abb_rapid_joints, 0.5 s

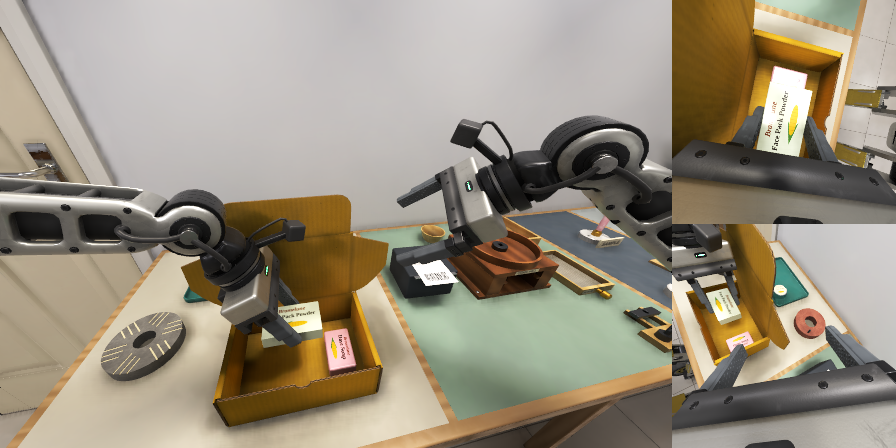R joints 51 65 -23 128 -87 74 -23, 415 -179 245, 48 59 -64, 88 -33 35, 110. L joints 112 34 -110 117 -71 51 -14, 371 15 118, 1 -42 -91, -100 -2 0, 54. Torso joints 281. Base. Camera 129 -15 429, 85 -15 -50, -17 -99 0
T_ROB_R: MoveAbsJ [51.5,64.8,-22.7,128.1,-87.1,74.3,-23.1], vmax, fine, tool0;
T_ROB_R: g_MoveTo 110.0;
T_ROB_L: MoveAbsJ [112.0,33.8,-110.1,116.7,-70.8,51.3,-13.8], vmax, fine, tool0;
T_ROB_L: g_MoveTo 54.1;
Set_torso [281.3];
Set_base [0.0,0.0,0.0];

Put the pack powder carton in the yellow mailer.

T_ROB_R: MoveAbsJ [51.4,64.8,-22.7,128.1,-87.1,74.2,-23.2], vmax, fine, tool0;
T_ROB_L: MoveAbsJ [108.6,33.1,-113.0,116.9,-76.1,47.7,-12.4], vmax, fine, tool0;
T_ROB_L: g_MoveTo 51.5;
